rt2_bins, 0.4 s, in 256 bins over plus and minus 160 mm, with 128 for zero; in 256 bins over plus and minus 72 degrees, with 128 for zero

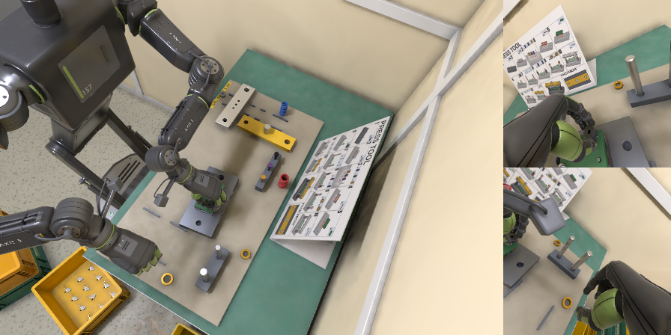R 461 -325 176, 0 0 -100, 100 9 0, 11, tips 15 28 125, 15 66 125, 6 43 74, -10 40 66, -22 39 59. L 507 -117 101, 6 -7 -100, -94 -34 -3, 17, tips 14 -31 124, 23 -62 126, 6 -63 125, -10 -43 56, -22 -42 51. Base. Camera 719 -380 972, -16 44 -88, 89 46 7

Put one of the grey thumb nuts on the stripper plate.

0 128 128 128 128 128 128 226 128 128 128 128 128 128 128 128 128 128 128 128 128 128 128 128 129 127 128 128 128 249 128 133 130 128 127 128 129 126 130 128 128 128 128 128 128 128 128 128
